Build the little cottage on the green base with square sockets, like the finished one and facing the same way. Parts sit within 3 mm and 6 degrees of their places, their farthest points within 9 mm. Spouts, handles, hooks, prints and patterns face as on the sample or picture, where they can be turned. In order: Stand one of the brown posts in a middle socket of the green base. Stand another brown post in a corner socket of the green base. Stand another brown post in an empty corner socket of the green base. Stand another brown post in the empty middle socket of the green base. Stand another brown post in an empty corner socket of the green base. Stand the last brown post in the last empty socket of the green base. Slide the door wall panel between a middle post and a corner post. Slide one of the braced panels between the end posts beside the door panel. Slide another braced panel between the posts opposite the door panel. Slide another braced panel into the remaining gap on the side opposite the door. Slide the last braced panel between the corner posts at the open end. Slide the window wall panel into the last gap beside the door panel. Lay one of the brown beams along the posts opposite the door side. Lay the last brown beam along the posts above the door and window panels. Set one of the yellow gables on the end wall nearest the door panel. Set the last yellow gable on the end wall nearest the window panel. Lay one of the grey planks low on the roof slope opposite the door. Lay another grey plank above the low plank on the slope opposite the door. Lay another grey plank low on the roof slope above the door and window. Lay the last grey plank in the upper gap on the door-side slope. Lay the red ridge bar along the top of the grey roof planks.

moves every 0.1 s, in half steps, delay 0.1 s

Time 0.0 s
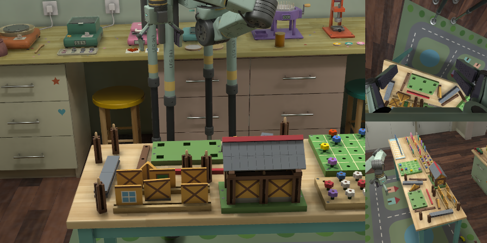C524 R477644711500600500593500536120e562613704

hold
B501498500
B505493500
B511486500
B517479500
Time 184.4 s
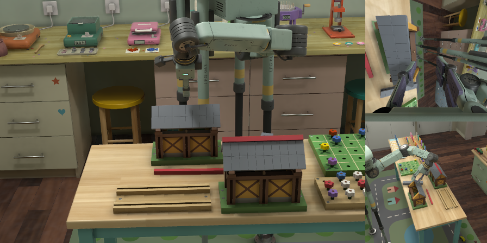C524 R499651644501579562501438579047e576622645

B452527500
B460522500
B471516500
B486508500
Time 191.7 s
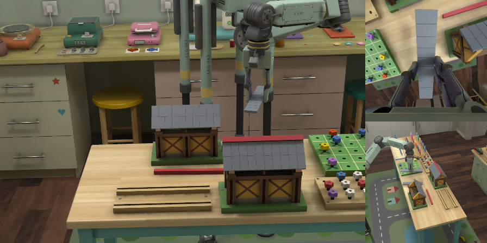C524 R551660639501600498405501533036e620613696

R462486515484530488500e483482496
R465492515482532487500
R464496514482532487500e485502487
R460500516482532487500e483516476
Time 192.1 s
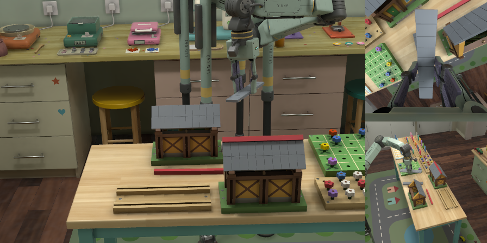C524 R543656643508599486415514550036e616609694

R457502516482532487500e479510478
R454506517482532487500
R451506517482532487500
R447510519482532487500
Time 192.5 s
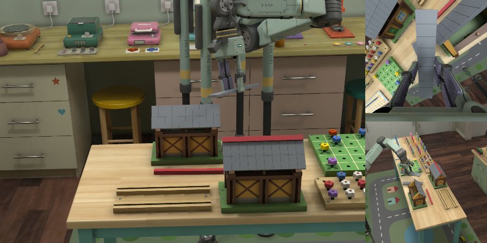C524 R534657646512595470431529566036e612610690

R446512521482532487500e467506474
R446514521482532487500e464522465
R446514521484532488500e460514470
R446514521485532487500e459496478
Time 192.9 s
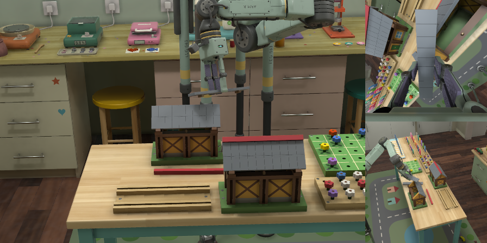C524 R522659650512588455451545575036e605611685

R445512522482532487500
R446512521482532487500e458496480
R451512517482532487500e461520472
R458512514482532487500e467520477
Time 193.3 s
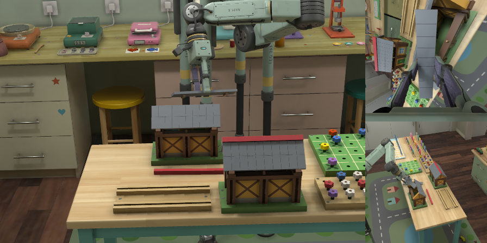C524 R511662655509581442474558577036e596610681

R464514514482532487500e472506488
R458520514485526490500
R454528514490518493500
R466540503495510497500
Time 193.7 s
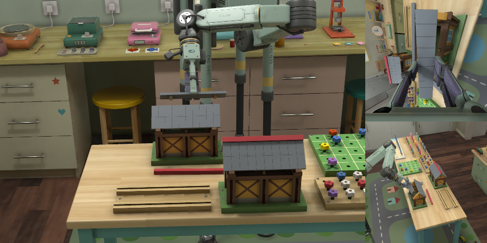C524 R502665658502572431496569572036e588612677

R486542492498504499500
R499528492
hold
R500500500
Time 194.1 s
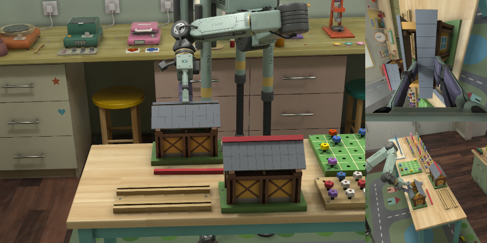C524 R498673657500571429500571571036e583613675

hold
R500502497
R500508490
R499514480
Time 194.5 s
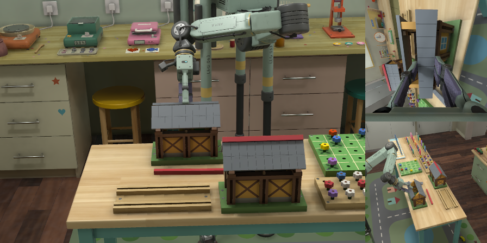C524 R498673657500571429500571571036e583614675

R499516480
R499514487
R501510496
R499504502
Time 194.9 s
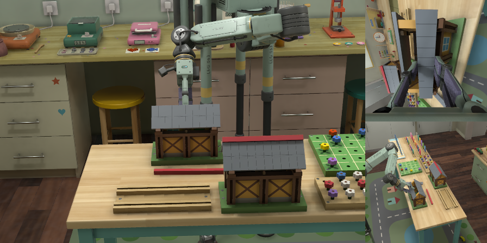C524 R498676654500571429500571571036e584615674

hold
hold
hold
R500500500500500500510
hold
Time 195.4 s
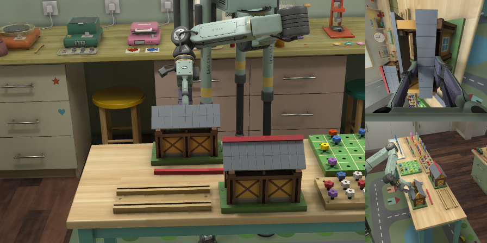C524 R498676654500571429500571571036e583616674

hold
hold
hold
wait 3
R502486511
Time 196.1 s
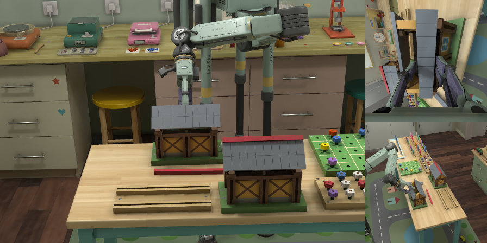C524 R498676654500571429500571571047e583616674

R503468520500500500511
R521454515502498501500
R539452500504492501500
R541466490510482507500
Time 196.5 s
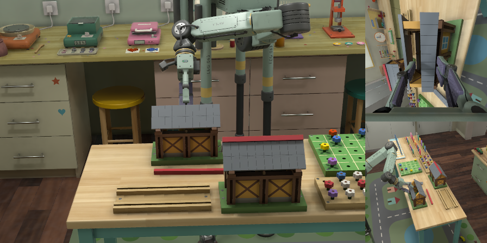C524 R499671657500571430500570571052e585613676

R534484490515474510500
R535494488516470512500
R539492486516468512500
R546492483518468513500
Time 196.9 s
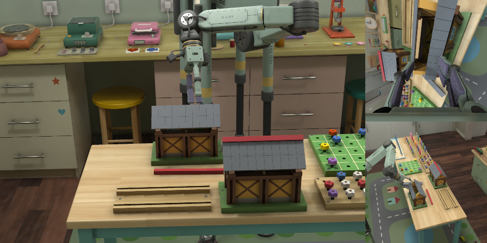C524 R507666655506577437483563576058e593613678

R551492482518468513500
R554492482518468513500e544522511
R553490481518468513500
R553490481518468513500
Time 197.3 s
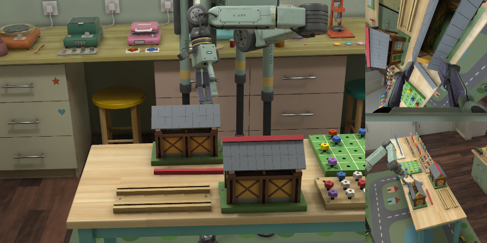C524 R518664651511586450460550577058e601616680

R554490479516468512500
R554492482516468512500
R551494482516468512500e534496524
R547496482516470512500e531482529
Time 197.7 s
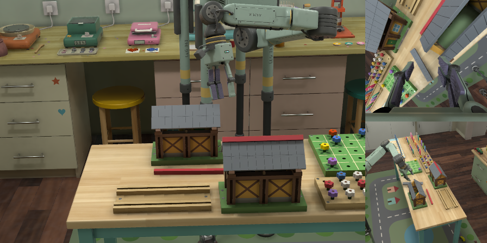C524 R529662647513593465439536571058e609620684

R546496483516470512500
R542498486517468514500
R539502486517468514500
R536506486518468513500
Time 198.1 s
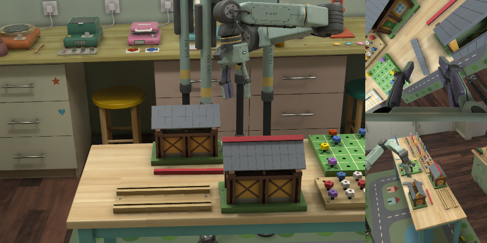C524 R539661644511597479421521558058e615619688

R535508488518470513500
R531510490518468513500
R531516490516470512500e515500513
R542534486511480508500e521494522
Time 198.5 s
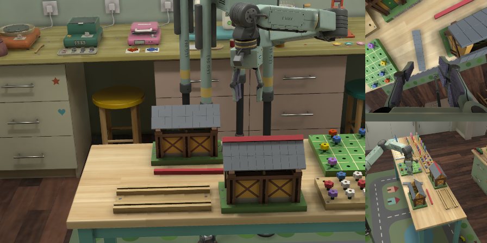C524 R546663641504600494409506540058e619623690

R550556481505490503500
R543580484
R527600490
R510606497
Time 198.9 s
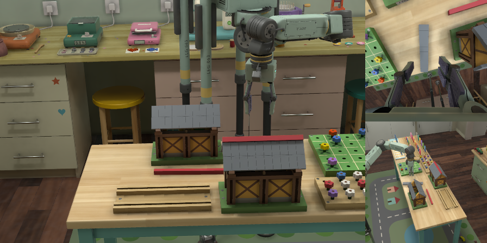C524 R555674638501600500405500530058e624626694

R503604500
R500582500
R500558500
R500528500
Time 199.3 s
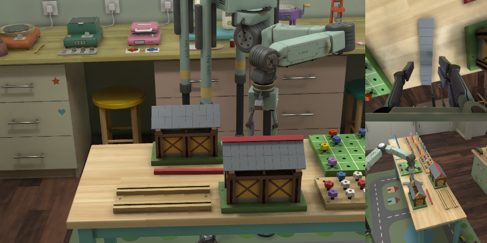C524 R556695637501600500405501531058e626635693

R500510500
hold
hold
R500512500
R500526500500498503487
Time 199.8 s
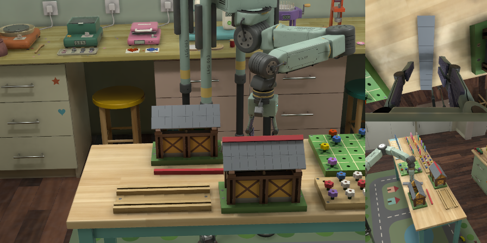C524 R556699637501600500405501531058e627637693

R500530500
R500524500
R500514500
hold
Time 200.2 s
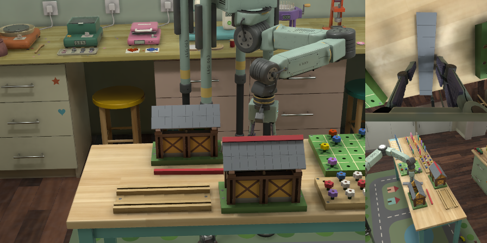C524 R556704637500600500405500530045e627640693

hold
R500500500500500500479
hold
hold
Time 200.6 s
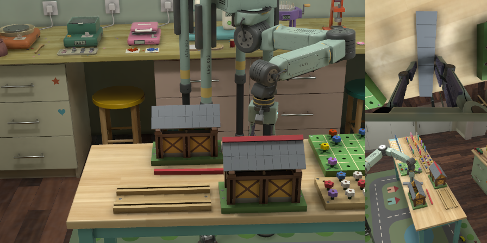C524 R556705637500600500405500530042e627640693

hold
hold
hold
hold
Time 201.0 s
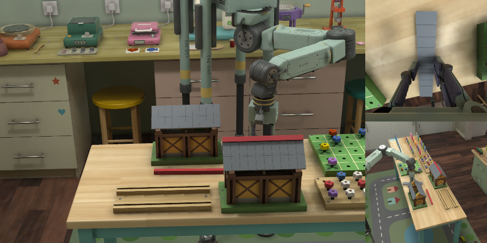C524 R556705637500600500405500530037e627640693

hold
R500476500
R500450500
R500420500
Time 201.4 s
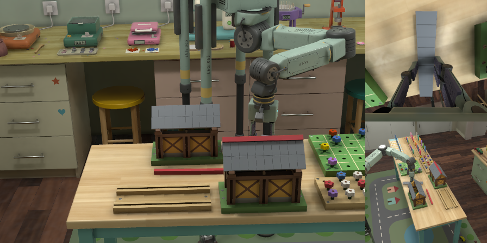C524 R556701637499600500405500530037e627640693

R500400500
R500390500e492450504
R497390500e487454501
R486394502
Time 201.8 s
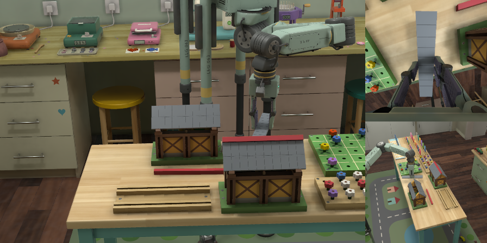C524 R556680637499600500405500530037e626630694

R475398507
R462418512498508496500
R452436513493516495500
R455460512489524492500
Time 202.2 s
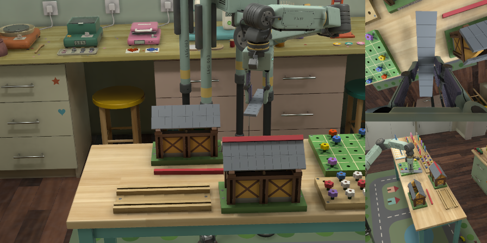C524 R550661639501600499406501534037e621620693

R463478511485528490500
R464486509485532490500
R461488510485532490500
R460492511484534488500
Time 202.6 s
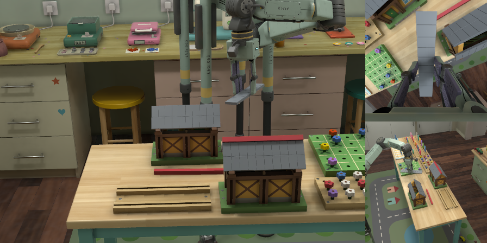C524 R542656641506599488415512552037e616614692

R456494513484534488500
R455496512485532490500
R452496513485532490500
R449500513485532490500
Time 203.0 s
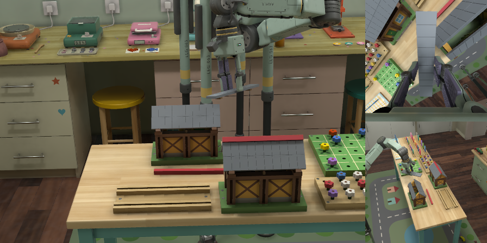C524 R533655644510596474432526568037e611611690

R447502516485534490500
R445504515484534488500e467494481
R445504515484532488500e464510472
R444504517485532490500e463522466
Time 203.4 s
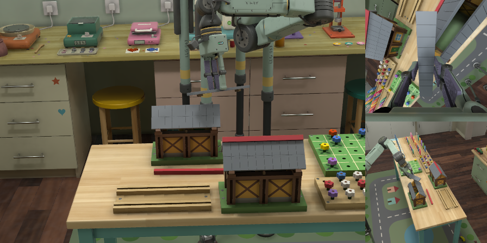C524 R521655647510591461453539579037e605608687

R445504515485534490500e462512474
R448504515485534490500e465500483
R451502514484532488500
R458504512484534488500
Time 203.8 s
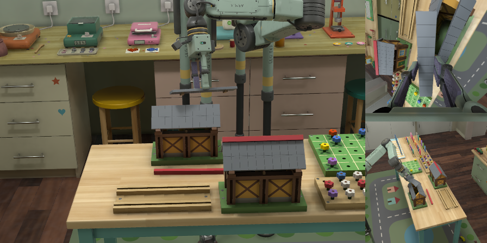C524 R510656650506586449476551583037e597610681

R461506510485532490500
R457512509489526492500e470524476
R450520509490520493500e458538466
R463536501495512497500
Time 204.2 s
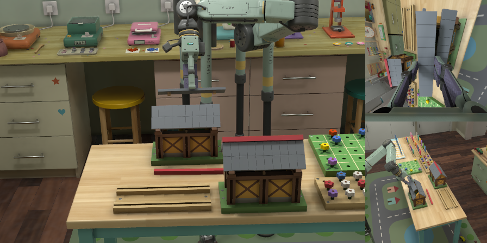C524 R501658653500580440497560580037e591610679

R486540492
R499526492
hold
hold
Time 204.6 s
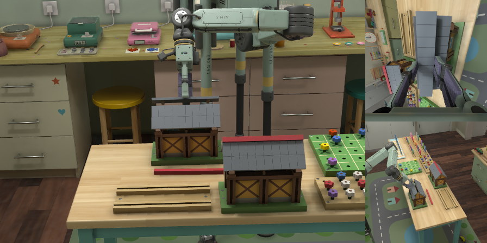C524 R498664652499579439500561579037e587616675

hold
R501508488
R499514480501500498500
R501516481
R500512490
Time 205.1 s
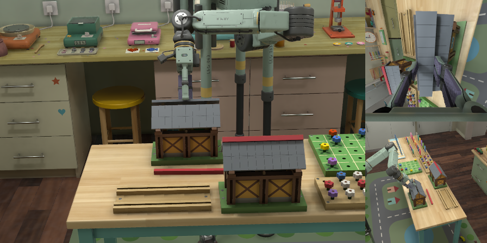C524 R498666649500579439500561579037e587617675

R501508496
R500504500
hold
hold
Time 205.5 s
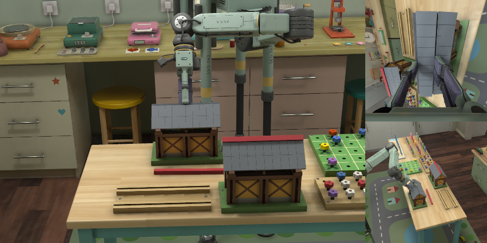C524 R498667648500579439501561579037e587618674

hold
R500500500500500500510
hold
hold
hold
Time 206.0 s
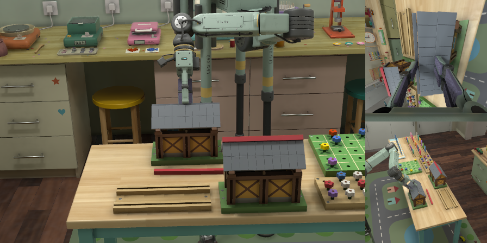C524 R498667648500579439501561579044e587618674

hold
hold
R500480507
R500458510500500500489
R501442491503500500500
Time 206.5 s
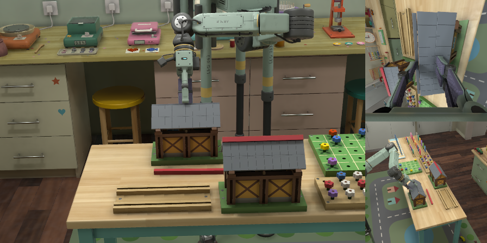C524 R498666649500579439501561579047e587617675

R501444467510500500500
R500460451522500501500
R501486447532502500500
R500500437537502499500
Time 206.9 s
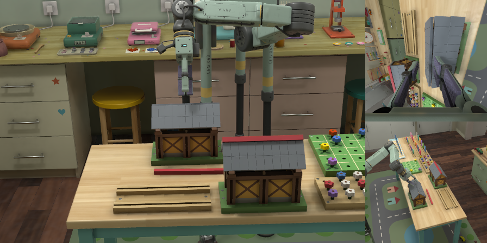C524 R498655644500584445501555584036e588614676

R502506428537502499500e471532479
R501510425539502500500
R502516428539502500500
R503524433540502499500
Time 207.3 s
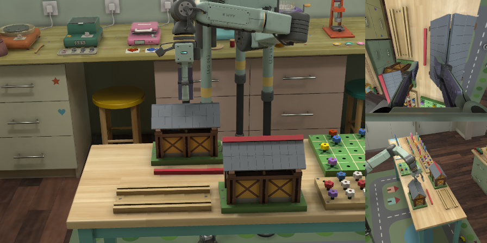C524 R498656629500596471503529596036e582620672

R501536442536502498500
R501554447524502500500
R502574452514500500500
R501596464506500499500
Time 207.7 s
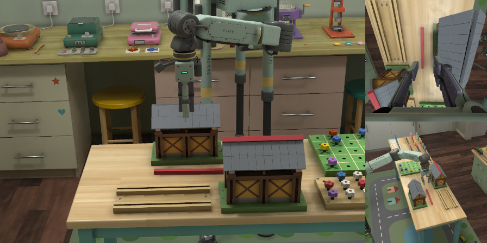C524 R498663617500600497504503600036e570626668

R501608478
R501614491
R502606497
R500586500
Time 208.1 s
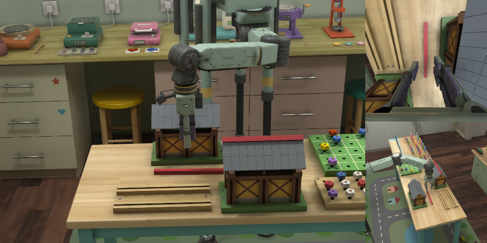C524 R498685611500600500505500600036e568637666

R499560502
R500532500
hold
hold
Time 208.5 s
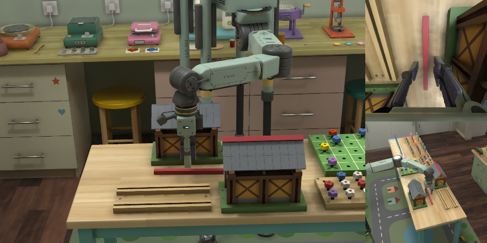C524 R498699611500600500504500600036e570644666

hold
R500512500502500501500
R500524500502500501485
R500528500
R500524500
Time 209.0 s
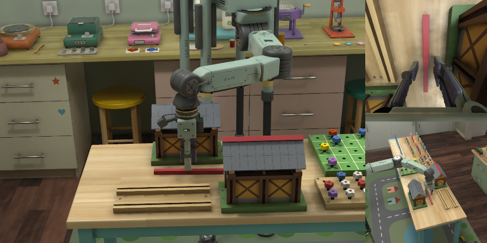C524 R498702611500600500504500600034e570645666

R500514500
hold
hold
R500500500500500500479
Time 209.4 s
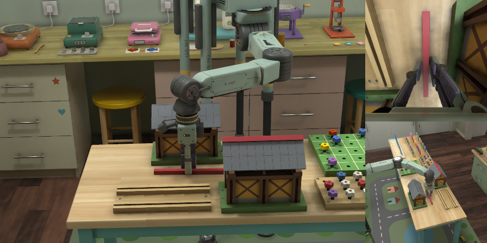C524 R498705611500600500504500600021e570647666

hold
hold
hold
hold
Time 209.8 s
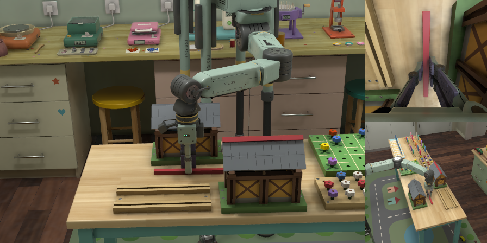C524 R498705611500600500504500600014e570647666

hold
hold
hold
R500478500
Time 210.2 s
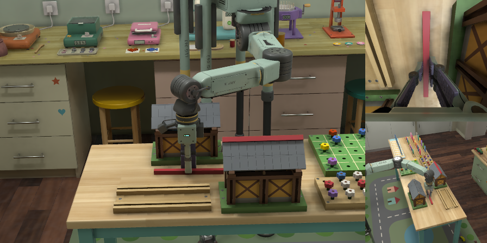C524 R498705611500600500504500600013e570647666

R500452500
R500422500
R501406506
R499402519497500500500e507458505
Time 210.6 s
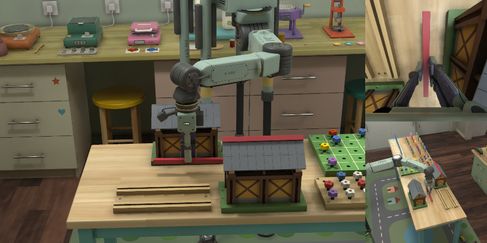C524 R498693611500600500504500600013e570642666

R499406533494500501500
R499426536483500500500
R500442534471498499500
R499456536466498500500
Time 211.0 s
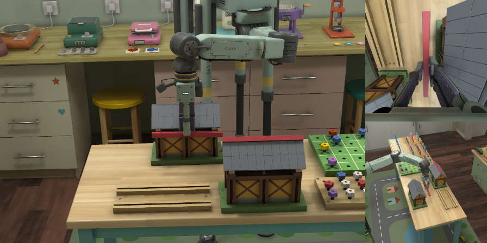C524 R498675618499600490504510599013e574633667

R498456540464498502500
R498452545464498502500
R498452548466498500500
R497454549466500500500
